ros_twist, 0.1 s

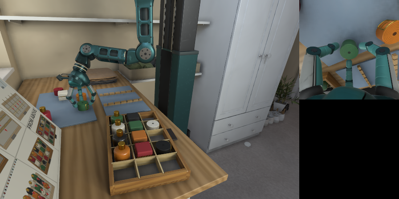R 357 -55 806, 0 0 -100, -85 -53 0, 59, tips 0 -38 152, 33 19 152, -33 19 152. Base. Camera 382 768 1179, -39 -82 -42, -91 42 3

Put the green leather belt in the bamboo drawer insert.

twist: {linear: {x: 0.001, y: 0.000, z: 0.010}, angular: {x: 0.00, y: 0.00, z: 0.00}}
gripper: {position: 0.062}
thumb: {thumb_x: 0.000, thumb_y: 0.000, thumb_z: 0.000}
index: {index_x: 0.000, index_y: 0.000, index_z: 0.000}
middle: {middle_x: 0.000, middle_y: 0.000, middle_z: 0.000}
cmd_vel: {linear: {x: 0.000, y: 0.000}, angular: {z: 0.00}}
